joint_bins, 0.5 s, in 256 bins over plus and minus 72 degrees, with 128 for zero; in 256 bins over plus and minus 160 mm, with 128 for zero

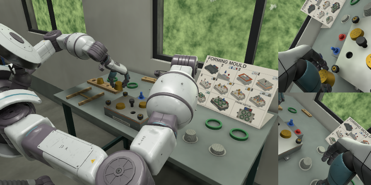R joints 137 79 -81 106 98 -71 -1, 698 -427 1036, 1 0 -100, 87 50 1, 58, tips 21 19 153, 34 97 155, 9 97 155. L joints 145 35 -92 122 69 -89 62, 665 26 998, 6 30 -95, -94 33 4, 38, tips 21 -29 153, 34 -87 154, 9 -88 155. Torso joints 279. Base. Camera 37 -964 1511, 56 70 -44, 78 -63 -3

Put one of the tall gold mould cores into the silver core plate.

128 128 128 128 128 128 128 125 128 128 128 128 128 128 128 128 128 118 122 135 121 127 145 134 51 128 128 128 128 128 128 128 128 128 130 128 128 128
